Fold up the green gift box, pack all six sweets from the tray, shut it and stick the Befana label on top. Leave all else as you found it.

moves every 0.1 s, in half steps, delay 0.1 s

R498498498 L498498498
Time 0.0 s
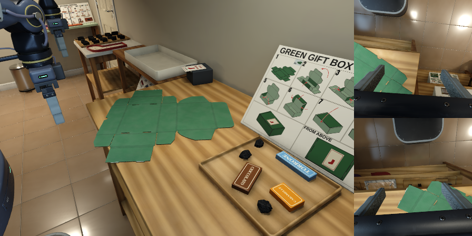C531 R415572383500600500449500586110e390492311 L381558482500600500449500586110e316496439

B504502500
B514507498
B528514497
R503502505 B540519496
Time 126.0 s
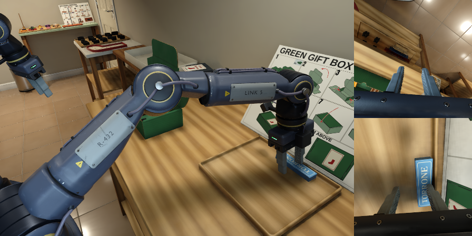C531 R569616368514599491588491546052e484549357 L383578429514597522416500555034e305513381

R483502491
R480502488
R478502488
R480500488
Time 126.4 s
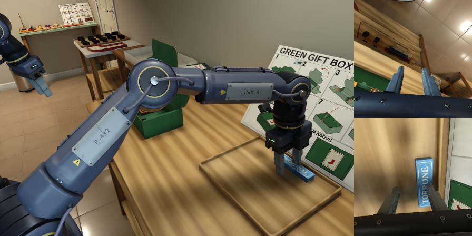C531 R566616366515599492588491546052e481545358 L383579429514597522416500555034e305513381

R482500489
R487494494
R496486499
R518480513
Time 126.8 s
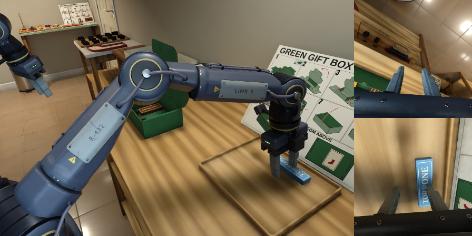C531 R563616365514599492588491546052e479543358 L383579429514597522416500555034e305513381

R534480526
R527488521
hold
hold
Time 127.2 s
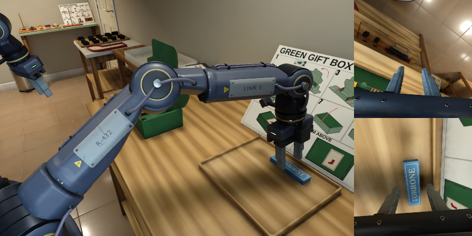C531 R569613369514599491588492546052e484549357 L383579429514597522416500555034e305513381

hold
R498510500
R500520498
R500526498
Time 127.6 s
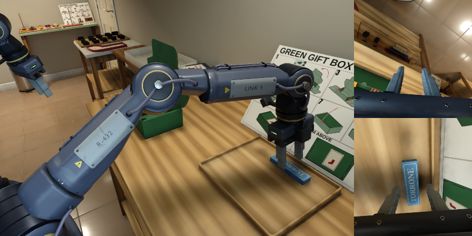C531 R569614369514599491588492546052e484549357 L383578429514597522416500555034e304513381

R500522498e500514510
R498512500
hold
hold
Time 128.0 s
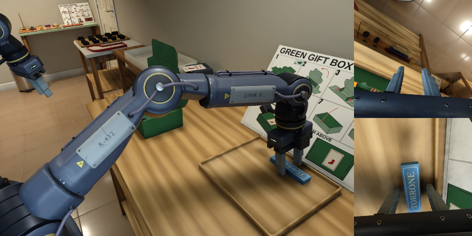C531 R569618369514599491588491546052e484551359 L383578429514597522416500555034e305513381

R498498498500500500470
hold
hold
R498498500
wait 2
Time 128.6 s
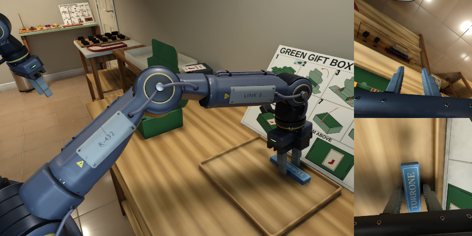C531 R569618369514599491588492546032e484551359 L383578429514597522416500555034e304513381

hold
hold
hold
R498498500500500500490
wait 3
R498488498
R498476498
R498458500
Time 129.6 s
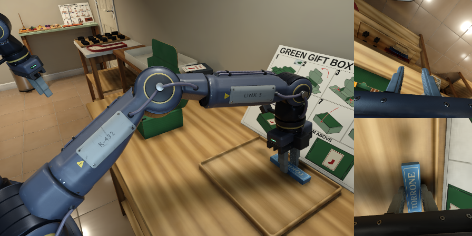C531 R569618369514599491588492546029e484551359 L383579429514597522416500555034e304513381

R498448500
R498462498
R498486498
hold
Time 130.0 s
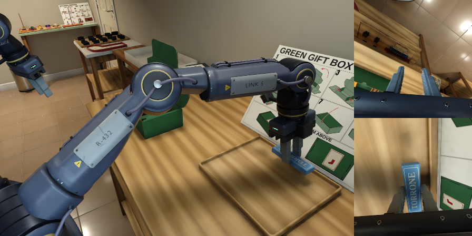C531 R569609369514599491588492546029e484549357 L383578429514597522416500555034e304513381

hold
R460474530500488500500
R419454559498476500500
R388452572498470500500
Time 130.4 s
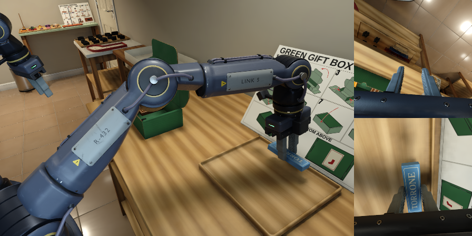C531 R561605375515599492584492554029e476542360 L383578429514597522416500555034e305513381

R382472561498468502500
R375480554498462502500e397432509
R368480548496456501500e395434498
R367478542496454501500e399438483
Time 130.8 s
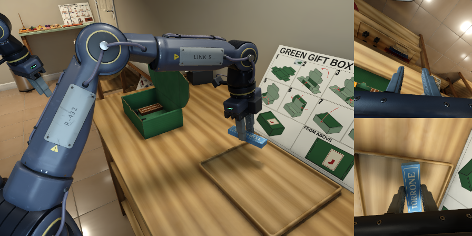C531 R535600388516599495566493575029e454526362 L383578429514597522416500555034e305513381

R367478540498452502500e410444470
R368478538497452504500
R371478543495452503500
R372480551496450501500
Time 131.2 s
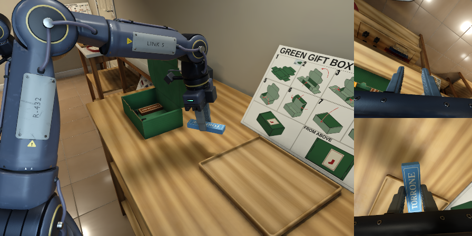C531 R507595397516599498536495593029e436516354 L382579429514597522416500555034e305513381

R374482560498448502500
R384488573498450502500
R398496588495452503500
R411504606496452501500
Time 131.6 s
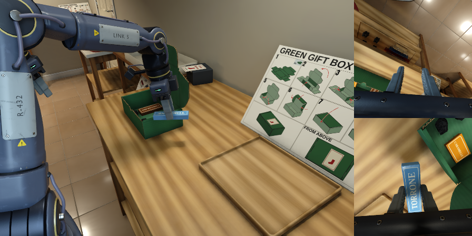C531 R485593410516599502504498600029e428513350 L382578429514597522416500555034e305513381

R428512613498456502500e485538562
R445522618500460502500e495552576
R459534623500464502500
R473548623500468502500
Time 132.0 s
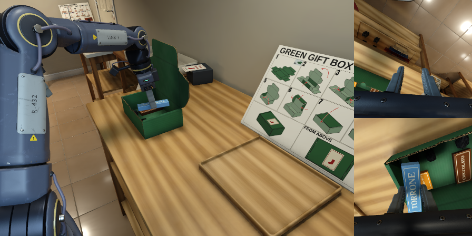C531 R470597435514599504472500596029e425521363 L382579429514597522416500555034e305513381

R485562611502472502500
R494580572502482502500
R499586528502492500500
R501566504
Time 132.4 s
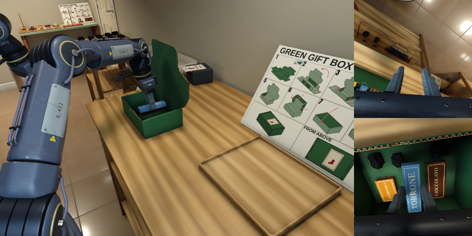C531 R467614454512599505456501590029e429538381 L382579429514597522416500555034e304513381

R502536498
R502516498
R502508498500500500514
R502504498500500500511
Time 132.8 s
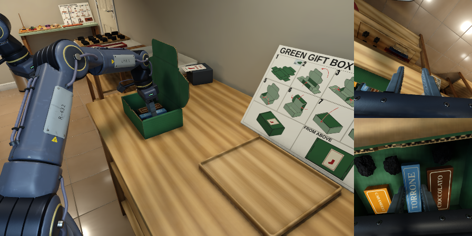C531 R467619454512599506455500590029e429540382 L382578429514597522416500555034e304513381

hold
hold
hold
hold
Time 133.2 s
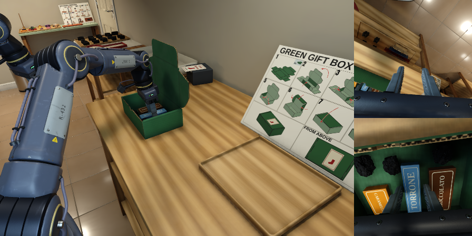C531 R467619454512599506455500590040e429540382 L382579429514597522416500555034e305513381

hold
hold
R501492496
R500462498
R499432492
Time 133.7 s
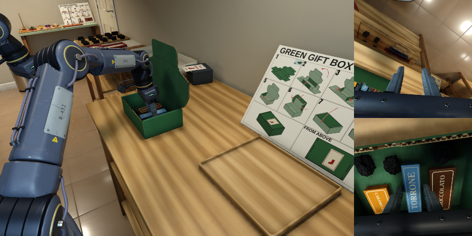C531 R467616454512599506456500590040e429539381 L382579429514597522416500555034e304513381

R498420455502494498500
R497424414502486498500
R495434386503478496500e477402397
R494448379503476496500
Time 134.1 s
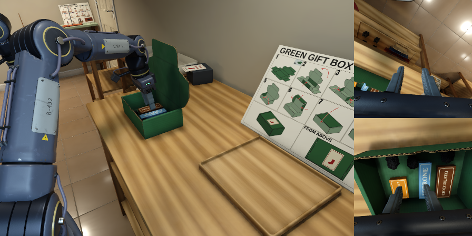C531 R467601439513599509448499585040e426523366 L382578429514597522416500555034e304513381

R493452377503474496500
R491452373503470494500
R491452375503470494500
R489452374503470494500
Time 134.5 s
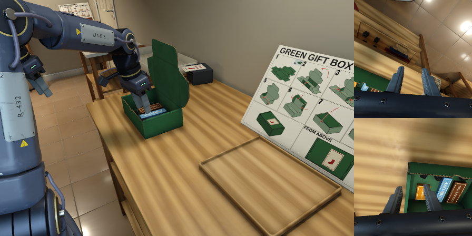C531 R465591413514598515431499573040e427508336 L382579429514597522416500555034e305513381

R490454379503472494500
R492458383503476496500
R493462389500480498500
R493468397500484498500
